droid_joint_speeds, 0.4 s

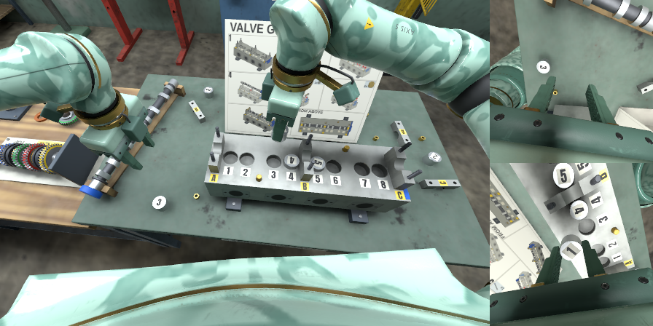R joints 86 29 -72 116 -144 133 149, 409 -95 190, 0 0 -100, -92 40 0, 34. L joints 92 54 -87 128 120 -110 3, 390 209 149, 1 0 -100, 96 -29 1, 50. Torso joints 302. Base. Head -3 61. Camera 146 -3 519, 49 -3 -87, -6 -100 0

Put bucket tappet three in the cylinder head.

[0.00, -0.01, -0.01, -0.01, 0.00, 0.00, 0.00, 1.00, -0.01, 0.01, 0.00, 0.00, 0.00, 0.01, -0.02, 0.55, 0.000, -0.001, -0.236, 0.404, 0.00, 0.00]
